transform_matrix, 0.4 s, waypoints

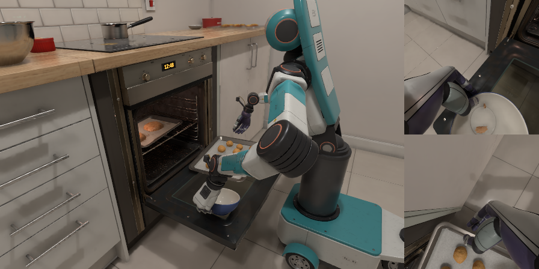R 556 -287 71, 28 75 -59, 8 -63 -77, 17, tips 15 31 122, 21 64 123, 4 64 123, -12 65 120, -28 66 108. L 347 384 71, 11 -49 -86, -38 -82 42, 3, tips 15 -38 122, 20 -56 121, 5 -55 122, -12 -49 119, -28 -53 107. Camera -60 1005 734, 50 -75 -44, -84 -55 -3
right matrix: 0.956 0.080 0.283 0.556 -0.170 -0.635 0.754 -0.287 0.240 -0.769 -0.593 0.071; gripper: 0.017; thumb: 0.015 0.031 0.122; index: 0.021 0.064 0.123; middle: 0.004 0.064 0.123; ring: -0.012 0.065 0.120; little: -0.028 0.066 0.108
left matrix: 0.916 -0.385 0.112 0.347 -0.286 -0.823 -0.491 0.384 0.281 0.418 -0.864 0.071; gripper: 0.003; thumb: 0.015 -0.038 0.122; index: 0.020 -0.056 0.121; middle: 0.005 -0.055 0.122; ring: -0.012 -0.049 0.119; little: -0.028 -0.053 0.107

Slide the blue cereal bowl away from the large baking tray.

right gripper: 0.018; little: -0.028 0.067 0.108
left matrix: 0.916 -0.386 0.111 0.284 -0.285 -0.820 -0.495 0.416 0.282 0.422 -0.862 0.073; gripper: 0.000; thumb: 0.022 -0.077 0.096; index: 0.020 -0.033 0.111; middle: 0.004 -0.044 0.116; ring: -0.012 -0.046 0.118
